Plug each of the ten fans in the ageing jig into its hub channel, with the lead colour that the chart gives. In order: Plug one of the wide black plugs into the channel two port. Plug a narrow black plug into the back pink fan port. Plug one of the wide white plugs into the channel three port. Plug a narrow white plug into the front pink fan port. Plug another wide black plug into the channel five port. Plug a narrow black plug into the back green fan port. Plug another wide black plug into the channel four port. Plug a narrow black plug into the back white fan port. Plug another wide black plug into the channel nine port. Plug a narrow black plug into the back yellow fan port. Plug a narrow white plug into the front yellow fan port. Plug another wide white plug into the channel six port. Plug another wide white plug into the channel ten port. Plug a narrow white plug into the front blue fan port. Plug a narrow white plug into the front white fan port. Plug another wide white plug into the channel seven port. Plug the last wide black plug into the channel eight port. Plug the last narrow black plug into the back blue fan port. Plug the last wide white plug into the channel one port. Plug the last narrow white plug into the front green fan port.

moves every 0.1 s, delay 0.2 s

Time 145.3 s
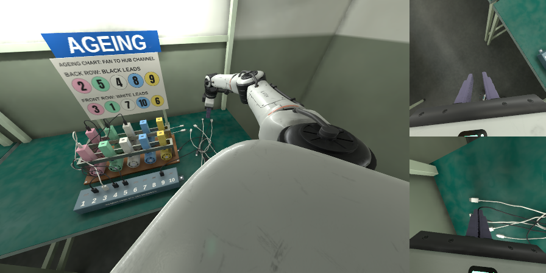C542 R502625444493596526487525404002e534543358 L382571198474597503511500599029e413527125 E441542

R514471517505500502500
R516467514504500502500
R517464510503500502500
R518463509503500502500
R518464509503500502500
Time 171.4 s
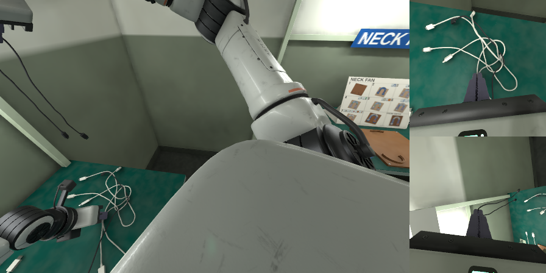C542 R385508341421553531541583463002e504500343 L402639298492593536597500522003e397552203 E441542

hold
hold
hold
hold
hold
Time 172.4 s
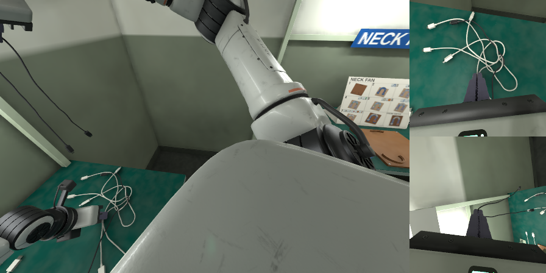C542 R385508340421553531541583463002e504500343 L402639298492593536597500522003e397552203 E441542

hold
hold
hold
hold
hold
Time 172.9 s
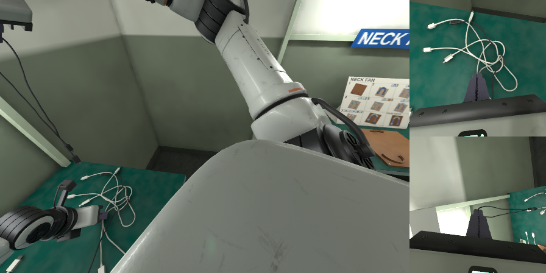C542 R385508340421553531541583463002e504500343 L402639298492593536597500522003e397552203 E441542

hold
hold
hold
hold
hold
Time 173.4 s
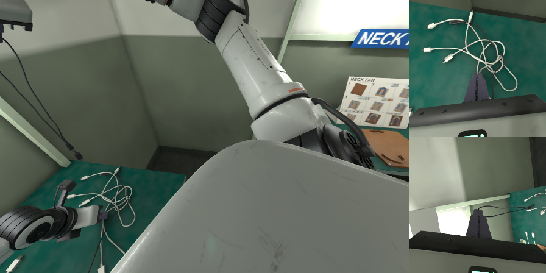C542 R385508340421553531541583463002e504500343 L402639298492593536597500522003e397552203 E441542

hold
hold
hold
hold
hold
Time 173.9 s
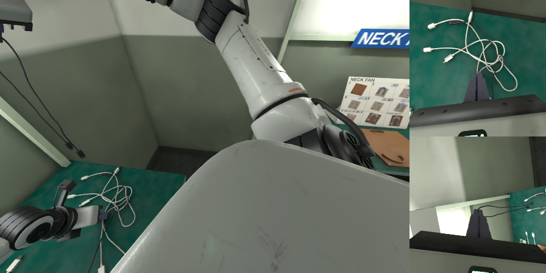C542 R385508340421553531541583463002e504500343 L402639298492593536597500522003e397552203 E441542

hold
hold
hold
hold
hold
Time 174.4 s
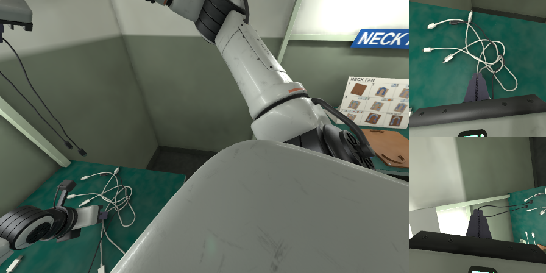C542 R385508340421553531541583463002e504500343 L402639298492593536597500522003e397552203 E441542

hold
hold
hold
hold
hold
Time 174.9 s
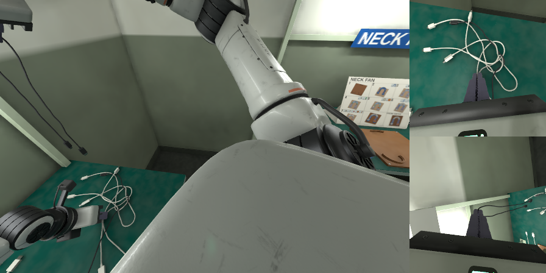C542 R385508340421553531541583463002e504500343 L402639298492593536597500522003e397552203 E441542

hold
hold
hold
hold
hold
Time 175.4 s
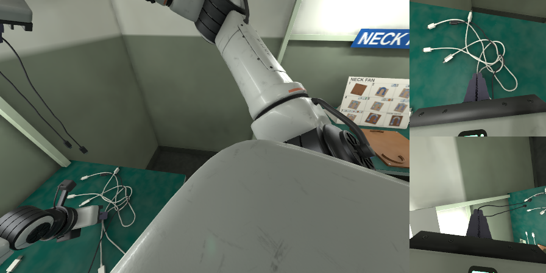C542 R385508340421553531541583463002e504500343 L402639298492593536597500522003e397552203 E441542

hold
hold
hold
hold
hold
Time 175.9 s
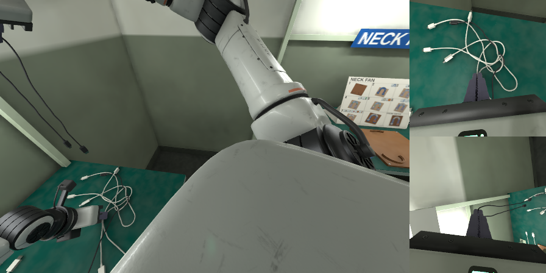C542 R385508340421553531541583463002e504500343 L402639298492593536597500522003e397552203 E441542

hold
hold
R503502499499500499500
R507504498498501498500
R514506496496502496500
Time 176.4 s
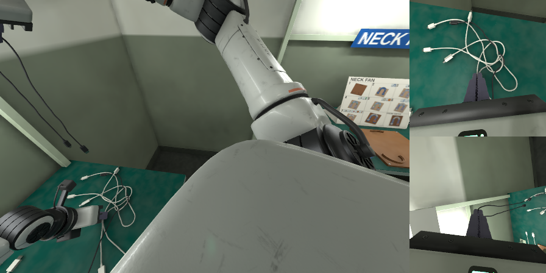C542 R385508340421553531541583463002e504500343 L402639298492593536597500522003e397552203 E441542

R520508494493503494500
R526511492491504492500
R531515491490505489500
R538518488488507487500
R543520485487509486500e510494500
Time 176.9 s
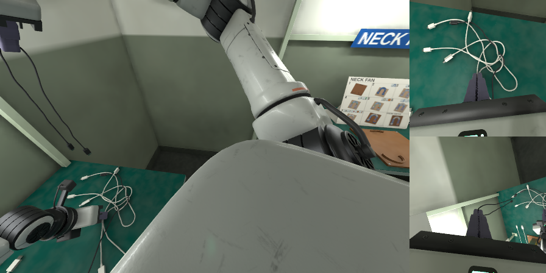C542 R395513337429565528547573451002e507499344 L402639298492593536597500522003e397552203 E441542

R546522481486510485500e509494499
R546524478485512484500e506495499
R544524474486513484500
R542524471487513484500
R539524467487514485500
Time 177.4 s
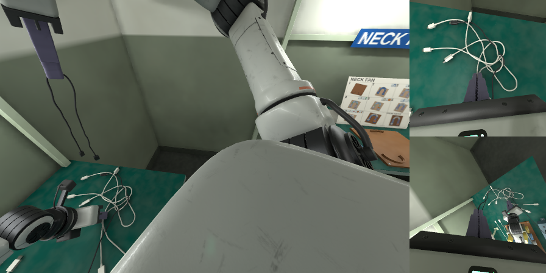C542 R419525327454587519551544426002e512497344 L402639298492593536597500522003e397552203 E441542

R536524464488515485500
R532524461490515486500
R528524460491515487500e492495493
R524524463492514489500
R520524467494512491500
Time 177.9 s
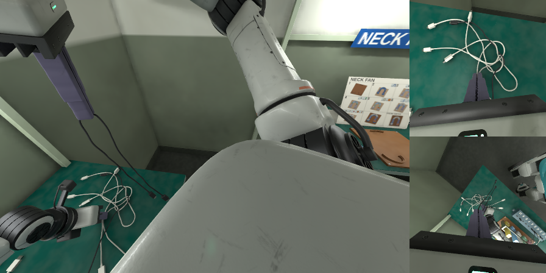C542 R439538308482598508535514407002e510496343 L402639298492593536597500522003e397552203 E441542

R516524474495510492500
R512524482496509494500
R509524493497507496500
R506523502498505497500
R502523512
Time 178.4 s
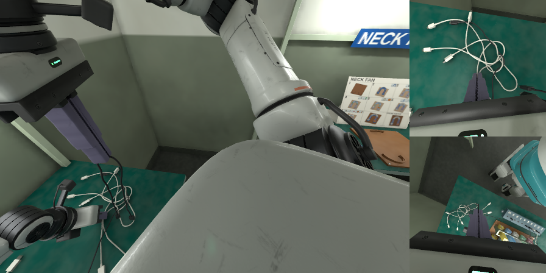C542 R449551294498600501516501401002e506495341 L402639298492593536597500522003e397552203 E441542

R499523520
R497524528500498500500e511514512
R496525534500497500500
R494526538501495500500
R493528540501492501500
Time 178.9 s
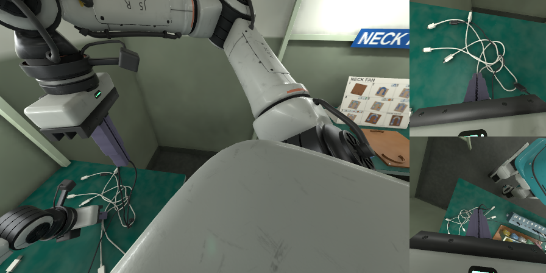C542 R449564304500600499515499401002e509502347 L402639298492593536597500522003e397552203 E441542

R491531538500490501500
R488534536500488500500
R485538534501486500500
R481540532501484501500
R479542528501482501500e489516501
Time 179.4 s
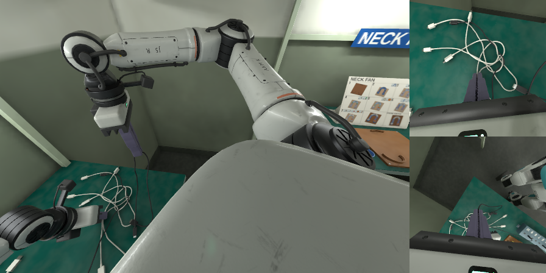C542 R444582325501600499532499405002e513514353 L402639298492593536597500522003e397552203 E441542

R476544523501481502500
R473546518501480502500
R472547514502480503500
R471546510502481504500
R471544506502482504500
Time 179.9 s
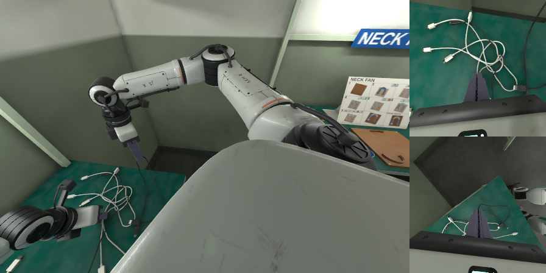C542 R431607338500600500564500423002e505526353 L402639298492593536597500522003e397552203 E441542

R473541503503483504500
R476536501503485505500
R480530500502489505500
R483526499502491504500
R486520498502493504500
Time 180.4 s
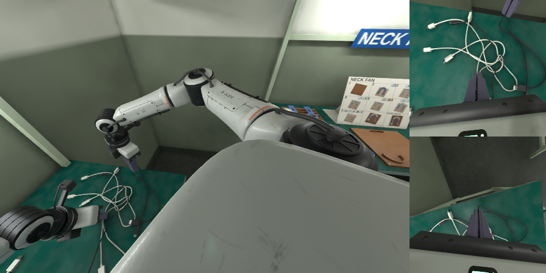C542 R418630341493600503584508447002e494538349 L402639298492593536597500522003e397552203 E441542

R491515498502495503500
R495511499
R498508499501499501500
hold
hold
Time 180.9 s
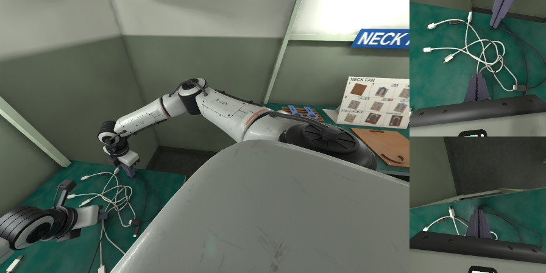C542 R411638341487599505588514455002e490544346 L402639298492593536597500522003e397552203 E441542

R502504499
hold
hold
hold
hold
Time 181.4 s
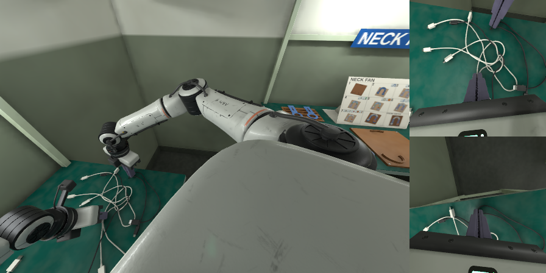C542 R411638341486599506588515456002e490545346 L402639298492593536597500522003e397552203 E441542

hold
R501502498499500499500
hold
hold
hold
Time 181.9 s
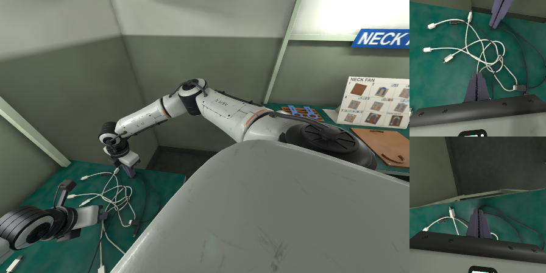C542 R411638341486599506589515456002e490545346 L402639298492593536597500522003e397552203 E441542

hold
hold
hold
hold
hold
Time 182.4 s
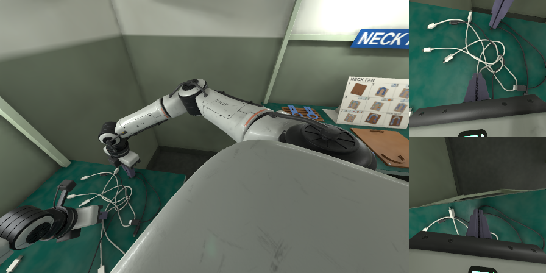C542 R411638341487599506589515456002e490545346 L402639298492593536597500522003e397552203 E441542

hold
hold
R501502499500500499515
hold
hold
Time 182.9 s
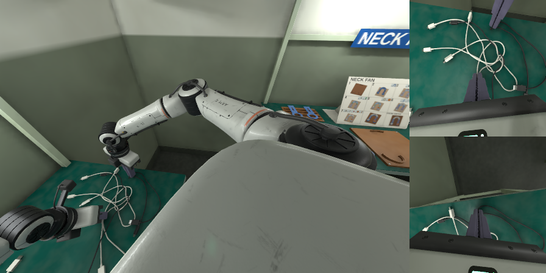C542 R411638341487599506589515456002e490545346 L402639298492593536597500522003e397552203 E441542

hold
hold
hold
hold
R501497499
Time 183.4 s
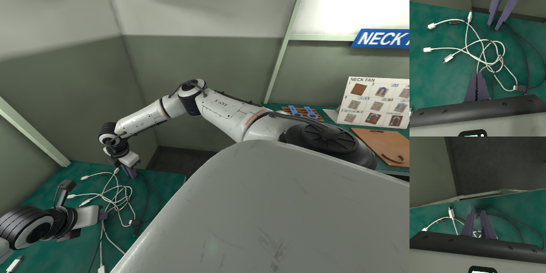C542 R412639341487599506589514456016e490545346 L402639298492593536597500522003e397552203 E441542

R501492499499500500500
R500484498497497501500
R501478494494493501500
R505477486488487502500
R510480476482481502500
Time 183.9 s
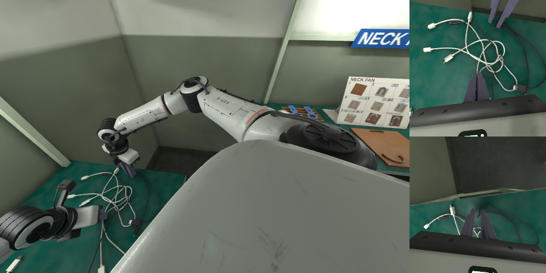C542 R412634340487599502590513459017e491543347 L402639298492593536597500522003e397552203 E441542

R516487467476476500500
R520493461471473498500
R521496460471473497500
R520496463474476496500
R516496472479482496500
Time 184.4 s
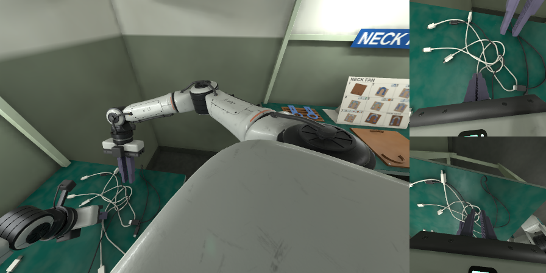C542 R420626324495590457600504496017e497547350 L402639298492593536597500522003e397552203 E441542

R511497483486488496500
R507499491493494497500
R503500496498498499500
hold
hold
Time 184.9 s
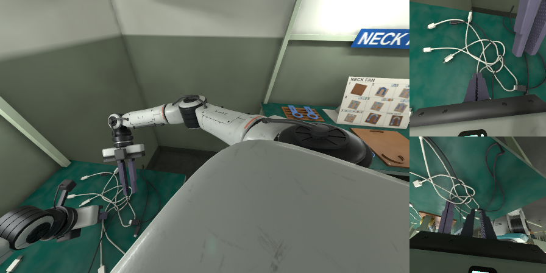C542 R427624313513574434598500520017e489555343 L402639298492593536597500522003e397552203 E441542

hold
hold
hold
hold
hold
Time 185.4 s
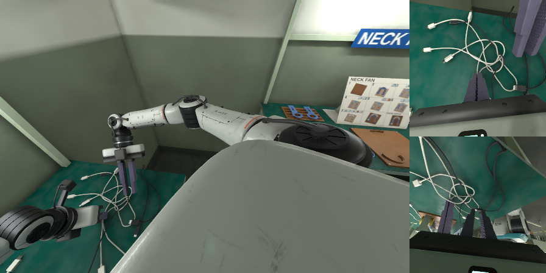C542 R427624313513574434598500520017e489555343 L402639298492593536597500522003e397552203 E441542

hold
hold
hold
hold
hold
